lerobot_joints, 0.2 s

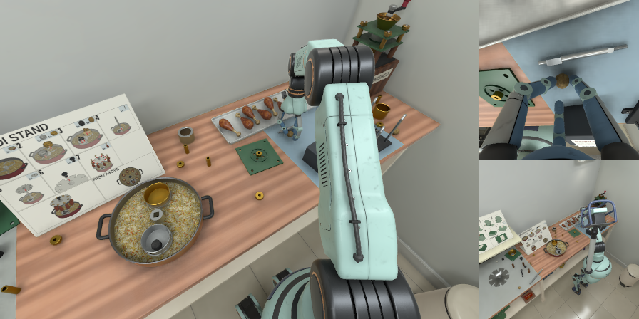R joints 34 50 65 4 72 100, 463 -331 33, -19 12 -97, -71 -70 5, 39, tips 0 -14 148, 17 18 156, -39 22 147. Torso joints 268. Base. Head -32 52. Camera 37 170 650, 52 -33 -79, -53 -85 0
{"j1.pos": 34.3, "j2.pos": 49.8, "j3.pos": 64.8, "j4.pos": 4.3, "j5.pos": 71.6, "j6.pos": 99.5, "grip.pos": 28, "thumb_x.pos": 0.0, "thumb_y.pos": -13.6, "thumb_z.pos": 147.8, "index_x.pos": 16.6, "index_y.pos": 18.1, "index_z.pos": 156.0, "middle_x.pos": -39.0, "middle_y.pos": 22.5, "middle_z.pos": 147.1, "t1.pos": 267.8, "forward.pos": 0.0, "left.pos": 0.0, "turn_left.pos": 0.0, "pan.pos": -32.0, "tilt.pos": 51.9}

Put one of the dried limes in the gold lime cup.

{"j1.pos": 33.3, "j2.pos": 47.4, "j3.pos": 66.7, "j4.pos": 4.4, "j5.pos": 72.1, "j6.pos": 100.6, "grip.pos": 25, "thumb_x.pos": 0.0, "thumb_y.pos": -11.2, "thumb_z.pos": 146.8, "index_x.pos": 15.0, "index_y.pos": 15.4, "index_z.pos": 155.5, "middle_x.pos": -39.5, "middle_y.pos": 22.8, "middle_z.pos": 146.9, "t1.pos": 267.8, "forward.pos": 0.0, "left.pos": 0.1, "turn_left.pos": 0.0, "pan.pos": -31.9, "tilt.pos": 51.9}
